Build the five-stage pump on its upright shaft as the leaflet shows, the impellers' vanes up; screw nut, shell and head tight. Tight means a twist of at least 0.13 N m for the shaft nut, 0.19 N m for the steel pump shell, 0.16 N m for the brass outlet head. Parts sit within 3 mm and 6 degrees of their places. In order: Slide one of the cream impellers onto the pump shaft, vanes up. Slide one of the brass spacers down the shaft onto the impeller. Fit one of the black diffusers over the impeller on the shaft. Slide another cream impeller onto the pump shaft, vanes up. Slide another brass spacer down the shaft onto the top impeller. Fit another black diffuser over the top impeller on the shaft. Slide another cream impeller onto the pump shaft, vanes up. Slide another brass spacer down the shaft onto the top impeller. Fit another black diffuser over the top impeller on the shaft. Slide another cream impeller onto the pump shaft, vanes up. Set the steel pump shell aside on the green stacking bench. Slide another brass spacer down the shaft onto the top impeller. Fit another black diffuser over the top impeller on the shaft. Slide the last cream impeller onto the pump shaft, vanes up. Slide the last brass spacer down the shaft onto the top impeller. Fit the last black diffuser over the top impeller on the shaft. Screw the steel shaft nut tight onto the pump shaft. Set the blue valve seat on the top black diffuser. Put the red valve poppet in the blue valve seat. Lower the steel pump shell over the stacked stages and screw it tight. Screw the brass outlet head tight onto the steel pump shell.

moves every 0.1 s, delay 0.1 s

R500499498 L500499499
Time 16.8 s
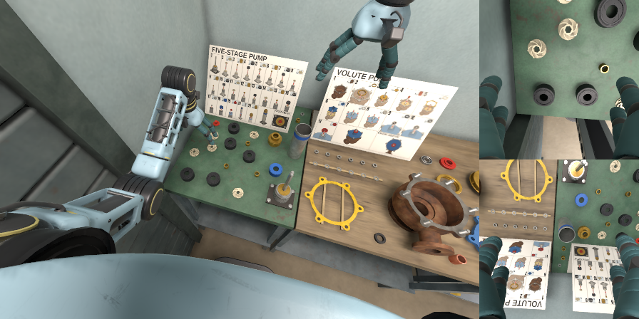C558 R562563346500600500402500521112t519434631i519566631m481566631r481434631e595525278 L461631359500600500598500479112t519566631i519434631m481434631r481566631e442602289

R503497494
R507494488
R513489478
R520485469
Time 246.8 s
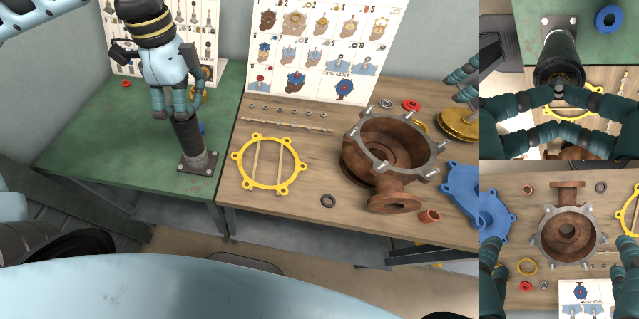C558 R592539302500600500402500521112t519434631i519566631m481566631r481434631e620519240 L476564319513599496531500595006t519511609i519488609m481494607r481506607e399531300

L495500491500558500500e504504505
L495500494500544500500
L496500495500532500500
L498500497500519500500
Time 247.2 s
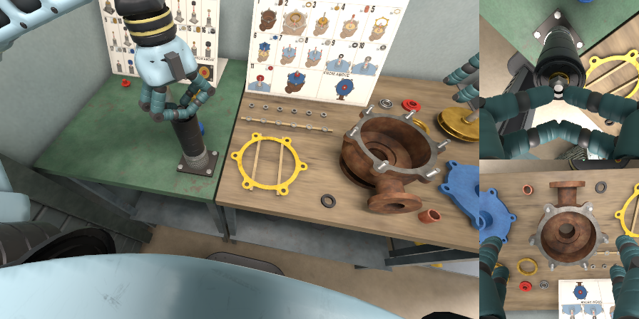C558 R592539302500600500402500521112t519434631i519566631m481566631r481434631e620519240 L475564316509599489578500562006t519511609i519488609m481494607r481506607e400533301

Lt500495497i500508495m500504498r500497498
Lt500495496i500509494m500504497r500496497
Lm500505497r500495497
hold
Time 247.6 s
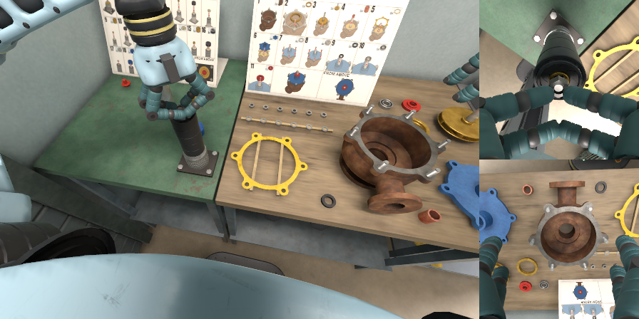C558 R592539302500600500402500521112t519434631i519566631m481566631r481434631e620519240 L474564316507599488588500548006t519511609i519488609m481494607r481506607e401533301

hold
L501500499500498500500t500497498i500505497m500502498r500498498
L501500499500496500500t500499500i500501500m500500499r500500499
L501500500501492501500t500502500i500498500m500498500r500502500
L502500500502486502500t500505500i500495500m500496500r500504500
L503501502503473503500t500507500i500493500m500492501r500508501
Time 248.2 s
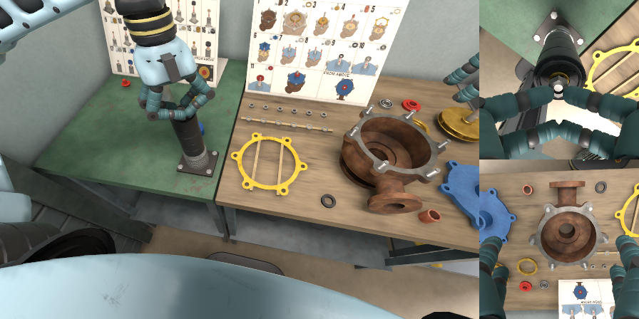C558 R592539302500600500402500521112t519434631i519566631m481566631r481434631e620519240 L474564316507599488586500551007t519511609i519488609m481493608r481507607e401533301

L505500503503460503500t500504500i500495500m500492501r500508501e501493499
L505500506503445503500i500499500e501490498
L504500509502434503500m500496501r500504501e503490499
L503500510501428504500e503490500
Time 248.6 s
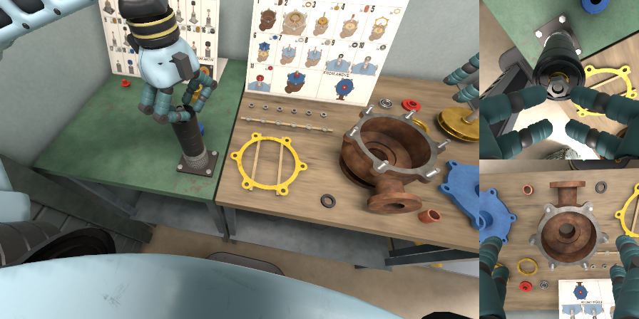C558 R592539302500600500402500521112t519434631i519566631m481566631r481434631e620519240 L476565317507600494559501581018t519517609i519482609m481486609r481514608e401531301

L500500511501425504500e506490501
L498500511500424504500e505490500
L496500510499424504500e504491500
L493500509498424504500e503491499
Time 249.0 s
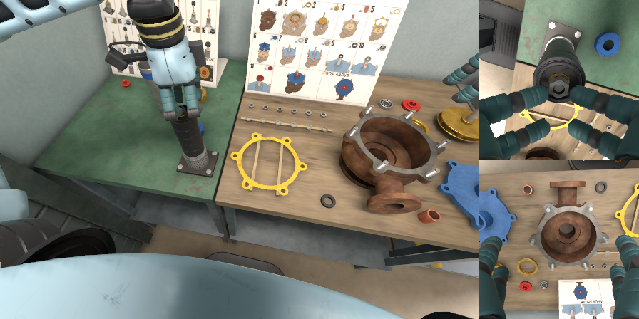C558 R592539302500600500402500521112t519434631i519566631m481566631r481434631e620519240 L476565321505600500478501598017t519516609i519483609m481484609r481516609e402528301

L491500508498425503500e501492498
L489500506498425502500e498494496
L488499504499425501500e495496494
L487499501500424500500e493496492
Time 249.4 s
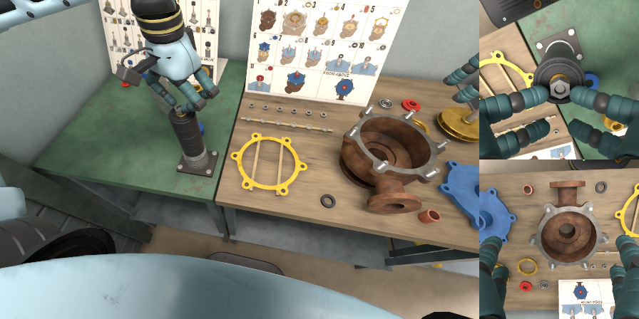C558 R592539302500600500402500521112t519434631i519566631m481566631r481434631e620519240 L474565324500600500411500545017t519516609i519483609m481484609r481516609e402525300

L487499498500424500500e491497491
L488500495500424500500e491496490
L489500493500424500500e492497491
L491500491500425500500e493496491
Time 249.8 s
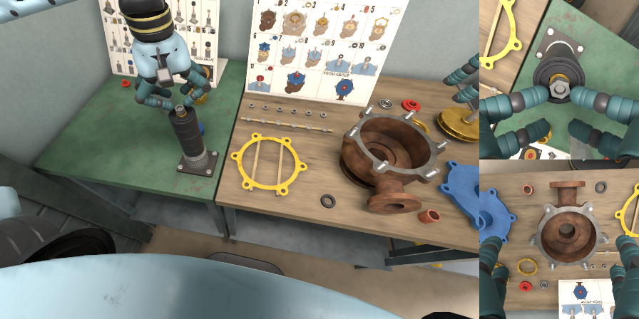C558 R592539302500600500402500521112t519434631i519566631m481566631r481434631e620519240 L470565325500600500408500460017t519516609i519483609m481484609r481516609e399524297

L493499489500425500500e493496491
L495499488499425500500e495495492
L497499487499424500500e496494492
L500500488500424500500e498493494
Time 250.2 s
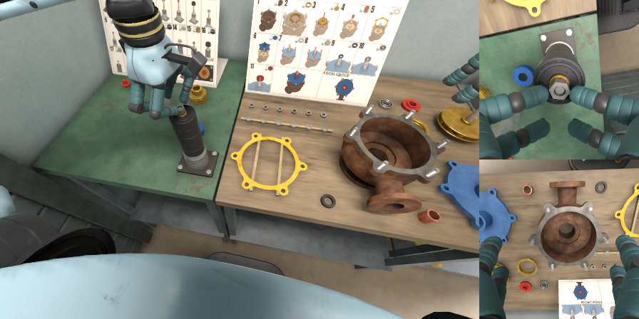C558 R592540302500600500402500521112t519434631i519566631m481566631r481434631e620519240 L467565322500600500472500404017t519516609i519483609m481484609r481516609e397523294

L502500488500426500500e500492495
L504500489500432500500
L505499491500441500500
L504499493500455500500
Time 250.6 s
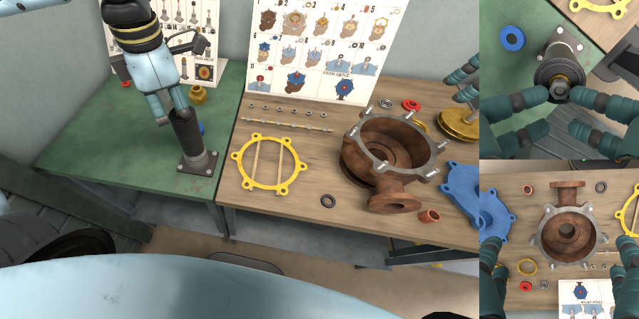C558 R592539302500600500402500521112t519434631i519566631m481566631r481434631e620519240 L467565318500600500546500411017t519516609i519483609m481484609r481516609e396520292

L503499495500468500500
L502500497500482500500
hold
hold
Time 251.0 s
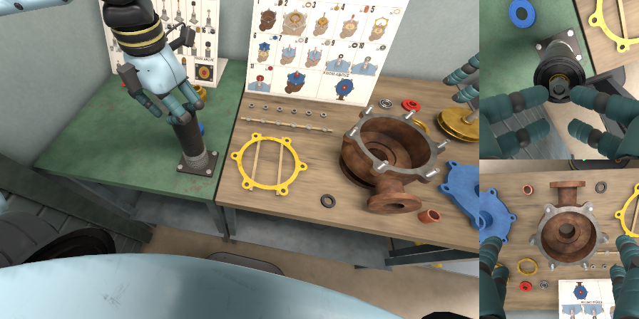C558 R592539302500600500402500521112t519434631i519566631m481566631r481434631e620519240 L469565316500600500584500446017t519516609i519483609m481484609r481516609e397519292

hold
L499500499500500500500
hold
Lt500495500i500505500m500505500r500495500
L499499499500502500500
L499499499500504500500t500495500i500505500m500505500r500495500
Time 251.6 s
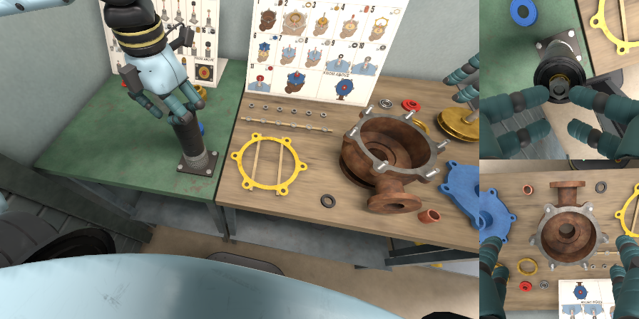C558 R592539302500600500402500521112t519434631i519566631m481566631r481434631e620519240 L469565316500600500586500448013t519514609i519485609m481485609r481515609e397519292

L499499500500504500500t500495500i500505500m500505500r500495500
L499500500500506500500t500495500i500505500m500505500r500495500
L498500500500510500500t500500499i500501500m500505500r500495500
L497501502500519500500t500500499m500505500r500495500
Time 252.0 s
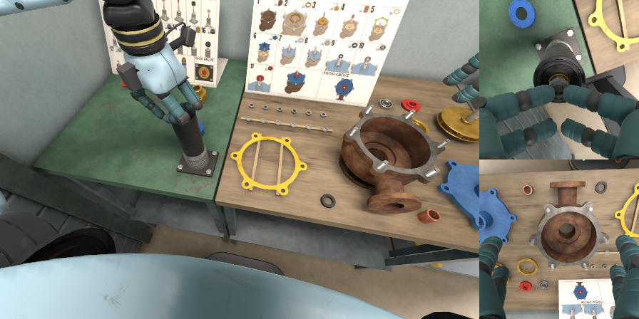C558 R592539302500600500402500521112t519434631i519566631m481566631r481434631e620519240 L469565317500600500582500443006t519511610i519488611m481491609r481509609e397519292

L496502504500533500500t500497497i500505496m500502498r500498498e498503500
L495501505500547500500t500492495i500510493m500507494r500493494e498505501
L495501507500559500500t500488492i500515489m500511489r500489489e499506502
L496501509500566500500t500488491i500516487m500512489r500488489e499508504
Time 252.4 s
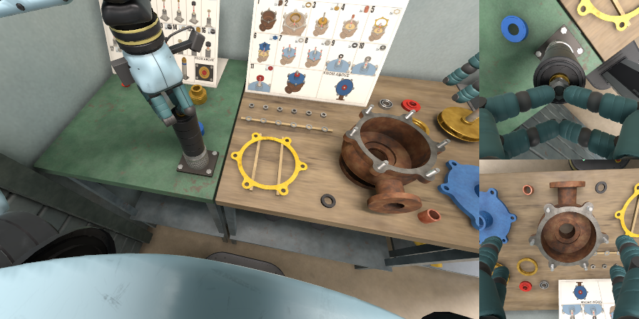C558 R592539302500600500402500521112t519434631i519566631m481566631r481434631e620519241 L468565318500600500554500416006t519511610i519488610m481494608r481506608e396520292

L498501510500569500500e502507506
L500501511500570500500e503506507
L502501511500570500500e505505508
L504501510500570500500e506505509
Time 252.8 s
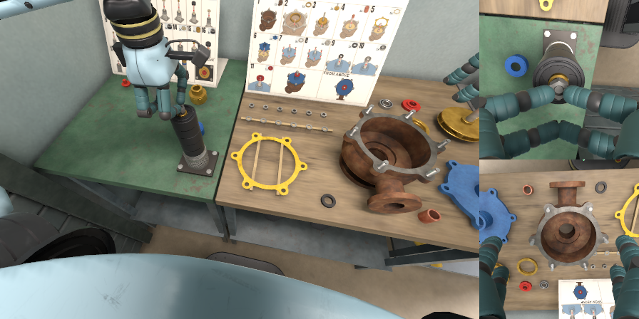C558 R592539302500600500402500521112t519434631i519566631m481566631r481434631e620519241 L467565321500600500478500403006t519511610i519488610m481495607r481505607e397522294

L507501509500570500500e508504510
L508501507500570500500e509504511
L510501506500570500500e510503511
L511501504500569500500e509503510
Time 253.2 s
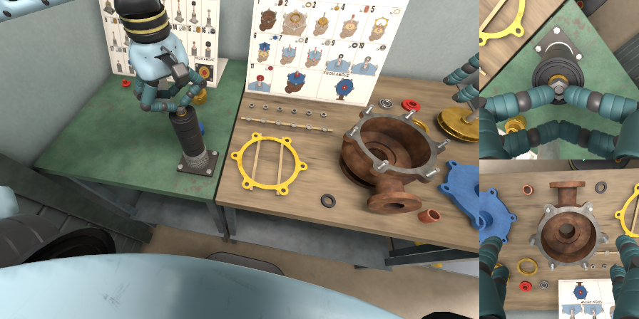C558 R592539302500600500402500521112t519434631i519566631m481566631r481434631e620519241 L469565324500600499414500449006t519511610i519488610m481495607r481505607e399524297

L512501501501570500500e510503510
L512501499500570499500e509504509
L511501497500570499500e508504508
L511501494500570499500e507505508
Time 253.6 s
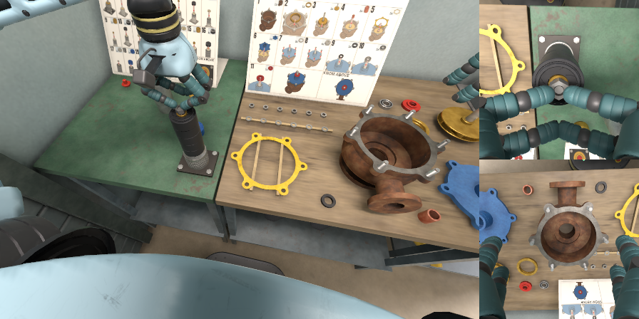C558 R592539302500600500402500521112t519434631i519566631m481566631r481434631e620519241 L473565325500600499404500527006t519511610i519488610m481495607r481505607e402525300

L510501492501570499500e506505507
L508501491501570500500e505505506
L506501489500570500500e504506505
L504501488500570500500e502507504
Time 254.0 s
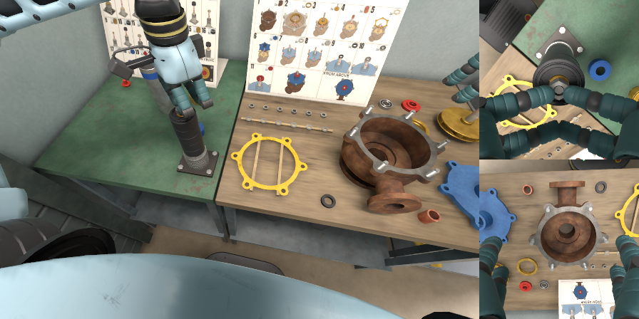C558 R592540302500600500402500521112t519434631i519566631m481566631r481434631e620519240 L475565323500600500454500589006t519511610i519488610m481495607r481505607e404526302

L502501488500570499500e500507502
L499501488500570499500e499507501
L497501488500570499500e495508499
L495501489500567500500
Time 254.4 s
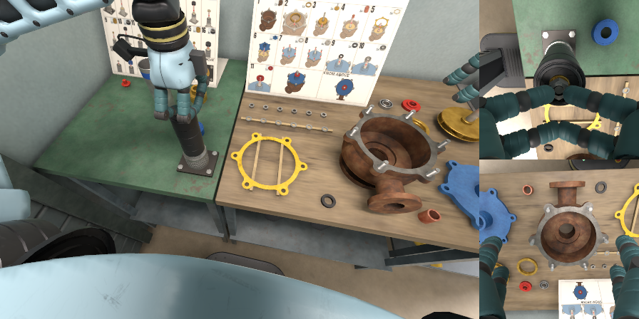C558 R592539302500600500402500521112t519434631i519566631m481566631r481434631e620519240 L476565319500600500532500595006t519511610i519488610m481495607r481505607e404528302

L494501491500561500500
L494501493500550500500
L495501495500538500500
L497501497500525500500
